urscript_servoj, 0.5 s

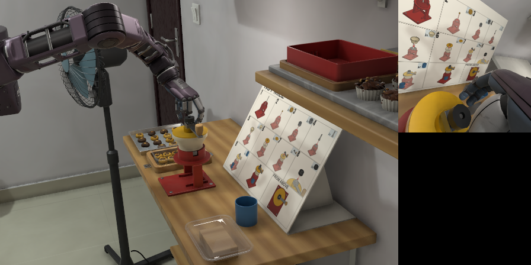R joints 111 24 -129 93 75 -77 122, 569 -159 204, 0 0 -100, 61 -80 0, 49, tips 12 8 104, 20 70 105, 5 70 105, -9 35 53, -18 33 48. Torso joints 720. Base. Camera 201 -1433 666, 28 89 -36, 95 -32 -6
servoj([1.9452, 0.4210, -2.2553, 1.6195, 1.3083, -1.3489, 2.1363])
rq_move(100)
set_thumb([0.012, 0.008, 0.104])
set_index([0.020, 0.070, 0.105])
set_middle([0.005, 0.070, 0.105])
set_ring([-0.009, 0.035, 0.053])
set_little([-0.018, 0.033, 0.048])
set_torso([0.720])
set_base([0.000, 0.000, 0.0000])

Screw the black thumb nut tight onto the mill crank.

servoj([1.9205, 0.7074, -2.1775, 1.7903, 1.0641, -0.9269, 1.4021])
rq_move(101)
set_ring([-0.009, 0.034, 0.054])
set_little([-0.017, 0.033, 0.049])
set_base([0.000, 0.000, 0.0005])
